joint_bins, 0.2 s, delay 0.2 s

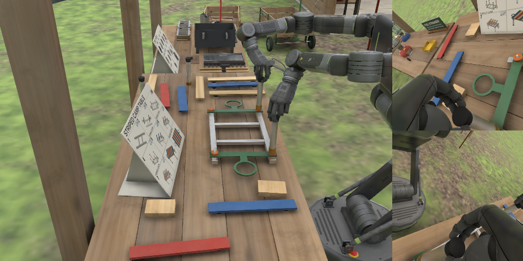R joints 87 29 -88 53 123 -96 -101, 520 -186 1000, -1 0 -100, -59 80 1, 24, tips 15 26 125, 24 64 126, 7 65 126, -10 40 66, -22 39 59. L joints 101 32 -109 100 64 -94 122, 516 196 1003, 1 0 -100, -59 -80 -1, 24, tips 15 -26 125, 24 -66 126, 7 -64 126, -10 -41 66, -21 -39 60. Torso joints 346. Base. Camera 803 1512 1717, 1 -86 -51, -100 -1 -1

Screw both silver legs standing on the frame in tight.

128 151 127 164 123 172 187 17 129 129 127 128 125 127 128 126 128 128 128 126 128 129 128 135 146 121 145 114 165 81 18 130 116 123 127 135 126 128 134 125 128 128 127 129 128 127 128 128 128 128
